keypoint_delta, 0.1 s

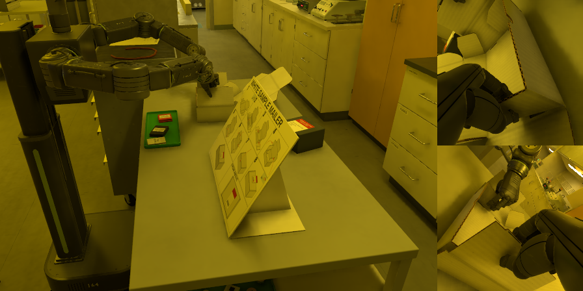R -43 496 1297, 20 96 20, 7 -22 97, 0, tips 11 34 103, 20 42 105, 5 45 105, -9 36 47, -18 35 43. L -59 589 1523, 16 99 6, -34 0 94, 0, tips 9 -35 103, 20 -40 105, 6 -46 106, -9 -36 47, -18 -36 42. Base. Camera 621, -1 49 87, 100 2 0

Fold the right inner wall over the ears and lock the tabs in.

R501499503500501493500503493t509537475i495482489m498478484r500500500l500500500 L500503500500501501500501501t518460469i495515492m498526480r500501500l500500500 B500500500
